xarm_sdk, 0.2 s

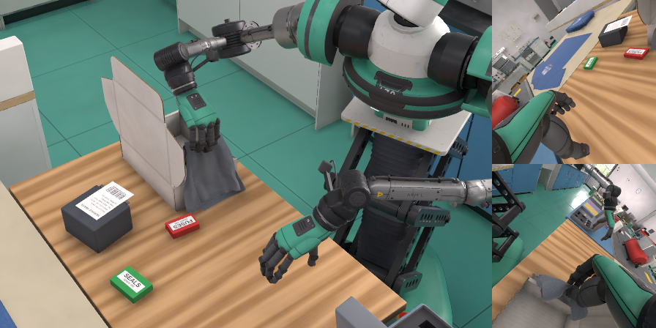R 394 -329 165, 1 2 -100, 31 95 2, 0, tips 15 37 125, 22 53 125, 4 53 126, -12 48 122, -28 49 109. L 587 18 133, 2 -3 -100, -75 66 -4, 76, tips 15 -1 124, 21 -93 125, 4 -93 125, -12 -92 122, -27 -93 108. Base. Camera 1397 462 1144, -64 -44 -63, -56 83 0
right.set_servo_cartesian([394.3, -329.5, 165.2, 178.8, 0.3, 161.7])
right.set_gripper_position(4)
right.move_thumb(15.0, 37.4, 124.7)
right.move_index(21.8, 52.7, 125.0)
right.move_middle(4.2, 53.1, 125.9)
right.move_ring(-12.3, 48.0, 122.0)
right.move_little(-27.5, 49.1, 109.0)
left.set_servo_cartesian([586.5, 17.6, 132.9, -177.9, -0.7, -131.5])
left.set_gripper_position(676)
left.move_thumb(15.0, -1.3, 124.2)
left.move_index(21.3, -92.7, 125.2)
left.move_middle(3.8, -92.6, 125.3)
left.move_ring(-12.5, -91.6, 122.0)
left.move_little(-27.2, -92.9, 107.8)
base.move(0.0, 0.0, 0.0)

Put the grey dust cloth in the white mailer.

right.set_servo_cartesian([379.1, -375.4, 148.2, 179.6, 0.0, 161.7])
right.set_gripper_position(0)
right.move_thumb(18.9, 67.2, 111.0)
right.move_index(20.0, 38.6, 119.4)
right.move_middle(4.7, 43.6, 121.4)
right.move_ring(-12.1, 46.6, 121.3)
right.move_little(-28.0, 49.5, 109.5)
left.set_servo_cartesian([601.9, 25.4, 128.4, -178.4, -0.7, -124.5])
left.set_gripper_position(711)
left.move_thumb(15.1, 1.2, 124.1)
left.move_index(21.2, -94.5, 125.1)
left.move_middle(3.8, -94.6, 125.2)
left.move_ring(-12.5, -95.1, 121.9)
left.move_little(-27.3, -95.8, 106.5)
base.move(0.0, -0.1, 0.0)
